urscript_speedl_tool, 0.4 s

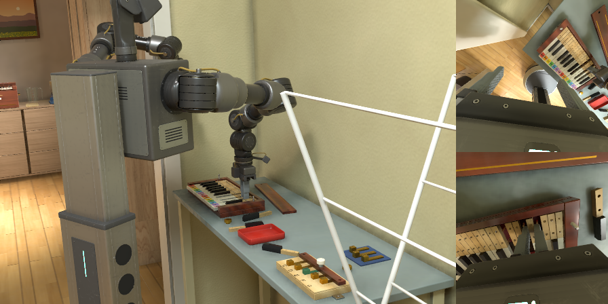R 32 638 2069, -1 100 0, 37 0 -93, 11. L -219 379 2292, 0 100 0, 78 0 -63, 110. Base. Camera 677, -1 22 98, 100 5 0

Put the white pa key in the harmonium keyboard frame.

speedl(in_tool([0.001, 0.000, 0.001, 0.00, 0.00, 0.00]), a=5) # right
rq_move(195) # right
speedl(in_tool([0.000, 0.000, 0.000, 0.00, 0.00, 0.00]), a=5) # left
rq_move(0) # left
set_base([0.000, 0.000, 0.000])
